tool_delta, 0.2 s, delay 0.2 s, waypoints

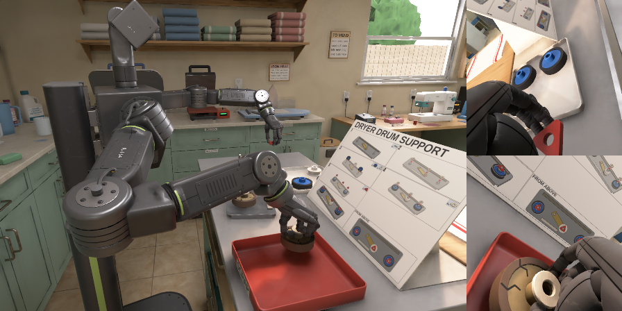R 147 375 534, 0 100 0, 100 0 3, 10, tips 15 24 91, 15 55 91, 5 38 53, -9 35 47, -18 35 43. L 168 322 1162, 0 100 0, -53 0 85, 29, tips 13 -19 104, 20 -60 106, 5 -60 105, -9 -36 47, -18 -35 43. Base. Camera 434, 0 31 95, 100 1 0

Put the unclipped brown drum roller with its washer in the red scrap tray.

R505500510500500500490t501507498i501493497m500500500r501499501l501499501 L500500500500500500485t501490498i499504499m500504498r501501500l500500500 B500500500
